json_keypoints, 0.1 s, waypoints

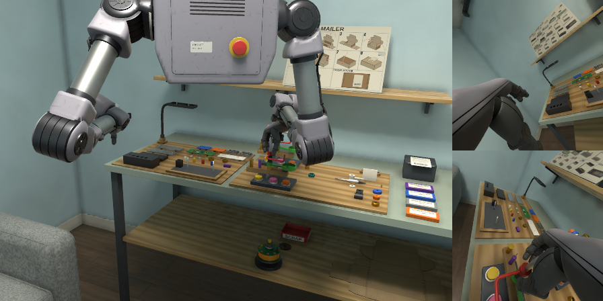R 404 -261 920, -5 9 -99, 94 33 -2, 34, tips 15 22 124, 23 71 125, 5 71 125, -11 41 63, -27 38 57. L 339 310 1030, 50 0 -86, -86 0 -50, 96, tips 15 12 123, 26 -105 124, 5 -106 125, -16 -106 122, -40 -102 103. Base. Camera -1011 89 1377, 95 -12 -30, -12 -99 2
{"right": {"points": [410.0, -271.2, 1039.5, 378.1, -269.9, 920.8, 429.0, -252.1, 919.5], "thumb": [15.0, 22.0, 124.1], "index": [22.6, 70.6, 124.9], "middle": [5.0, 71.2, 125.2], "ring": [-11.5, 41.2, 62.7], "little": [-27.2, 38.3, 56.9]}, "left": {"points": [278.7, 309.5, 1133.8, 288.9, 310.0, 1000.9, 389.2, 309.8, 1059.3], "thumb": [15.1, 12.0, 123.1], "index": [25.9, -105.5, 124.4], "middle": [5.0, -106.2, 125.3], "ring": [-16.1, -106.3, 121.7], "little": [-39.7, -102.1, 103.2]}, "base": [0.0, 0.0, 0.000]}

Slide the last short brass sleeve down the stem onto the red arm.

{"right": {"points": [410.0, -271.2, 1045.0, 379.5, -269.4, 926.2, 427.6, -252.6, 925.1], "thumb": [15.0, 25.0, 124.1], "index": [22.9, 69.6, 124.9], "middle": [5.0, 69.7, 125.2], "ring": [-11.6, 40.8, 65.5], "little": [-27.4, 37.7, 59.5]}, "left": {"points": [278.7, 309.3, 1134.1, 289.3, 310.6, 1001.3, 389.4, 309.6, 1059.9], "thumb": [15.0, 12.0, 123.1], "little": [-39.7, -102.0, 103.2]}, "base": [0.2, 0.1, 0.000]}
